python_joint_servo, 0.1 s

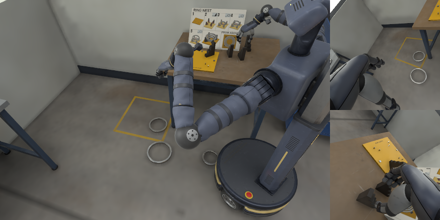R joints 53 72 -42 88 103 -73 -43, 530 -407 869, 1 0 -100, 61 79 1, 50, tips 15 14 124, 21 79 125, 4 79 125, -12 79 122, -27 82 110. L joints 29 83 8 127 84 -95 36, 407 373 1023, 0 0 -100, -100 0 0, 96, tips 15 12 123, 21 -106 124, 4 -106 125, -13 -107 122, -28 -104 102. Torso joints 566. Base. Camera -203 849 1624, 57 -39 -72, -63 -77 -8
right.servo_j([0.917, 1.249, -0.734, 1.532, 1.797, -1.273, -0.755])
right.gripper.move(0.050)
right.move_thumb(0.015, 0.014, 0.124)
right.move_index(0.021, 0.079, 0.125)
right.move_middle(0.004, 0.079, 0.125)
right.move_ring(-0.012, 0.079, 0.122)
right.move_little(-0.027, 0.082, 0.110)
left.servo_j([0.513, 1.440, 0.140, 2.215, 1.472, -1.654, 0.623])
left.gripper.move(0.096)
left.move_thumb(0.015, 0.012, 0.123)
left.move_index(0.021, -0.106, 0.124)
left.move_middle(0.004, -0.106, 0.125)
left.move_ring(-0.013, -0.107, 0.122)
left.move_little(-0.028, -0.104, 0.102)
torso.move(0.566)
base.move(0.000, 0.000, 0.000)

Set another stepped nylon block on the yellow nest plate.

right.servo_j([0.893, 1.250, -0.738, 1.521, 1.810, -1.274, -0.799])
right.move_little(-0.028, 0.081, 0.110)
left.servo_j([0.512, 1.440, 0.141, 2.214, 1.471, -1.653, 0.622])
